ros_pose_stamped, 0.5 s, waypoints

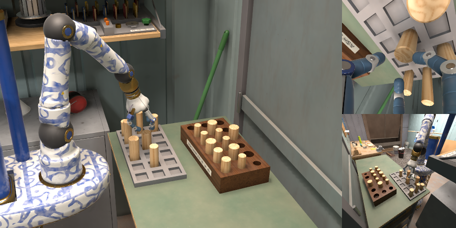R 417 147 125, 31 4 -95, -41 90 -10, 49, tips 0 -33 146, 28 16 147, -28 16 146. Base. Camera -35 -1300 989, 32 82 -48, 93 -36 0
pose: {position: {x: 0.4173, y: 0.1470, z: 0.1247}, orientation: {x: -0.218, y: 0.963, z: -0.016, w: 0.159}}
gripper: {position: 0.0487}
thumb: {thumb_x: 0.0000, thumb_y: -0.0325, thumb_z: 0.1464}
index: {index_x: 0.0281, index_y: 0.0158, index_z: 0.1468}
middle: {middle_x: -0.0279, middle_y: 0.0161, middle_z: 0.1464}
base: {forward: 0.0000, left: 0.0000, turn_left: 0.000}

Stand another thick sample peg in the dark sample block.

pose: {position: {x: 0.4146, y: 0.1491, z: 0.0893}, orientation: {x: -0.218, y: 0.963, z: -0.013, w: 0.159}}
gripper: {position: 0.0482}
thumb: {thumb_x: 0.0000, thumb_y: -0.0316, thumb_z: 0.1464}
index: {index_x: 0.0266, index_y: 0.0153, index_z: 0.1468}
middle: {middle_x: -0.0275, middle_y: 0.0159, middle_z: 0.1464}
